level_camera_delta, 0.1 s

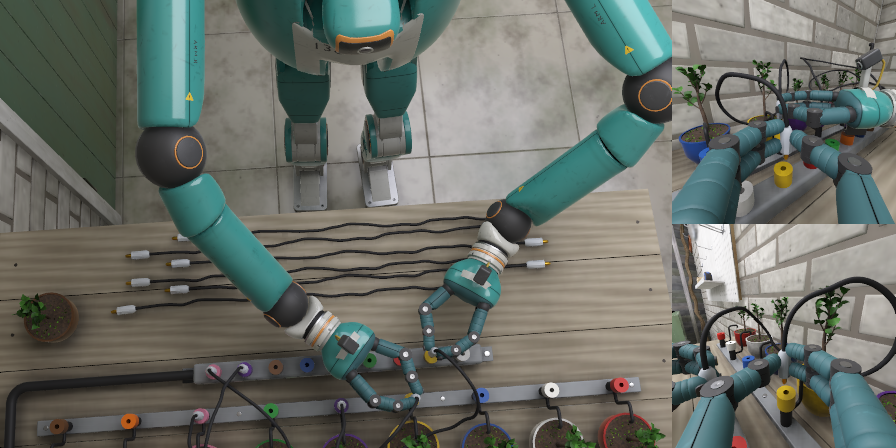R 113 1118 45, 81 1 -58, -58 -4 -81, 5, tips 0 -11 144, 12 10 147, -12 11 146. L 160 1130 116, -51 1 -86, -86 5 51, 5, tips 0 14 144, 12 -8 146, -12 -9 146. Base. Camera 1221, 0 96 27, 100 0 0

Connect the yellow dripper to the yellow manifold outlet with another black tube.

R499501500500500500495t500524487i500481490m500480491 L500502500500500500495t500477488i500518490m500520490
